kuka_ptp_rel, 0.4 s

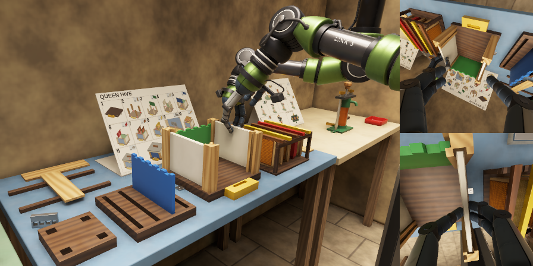R joints -2 -6 101 32 -80 113, 442 -162 160, -3 -9 -100, -37 -92 10, 5, tips 0 -12 145, 12 10 146, -12 10 146. L joints -30 -33 136 -25 -76 -66, 351 78 291, 42 -52 -74, 40 84 -36, 74, tips 0 46 145, 12 -45 147, -12 -45 147. Torso joints 815. Base. Camera 114 828 455, 40 -87 -29, -90 -43 3

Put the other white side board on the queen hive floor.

R: PTP_REL {A1 -0.02, A2 -0.01, A3 -0.57, A4 0.06, A5 0.50, A6 -0.29}
R: GRIP(0.0)
L: GRIP(75.0)
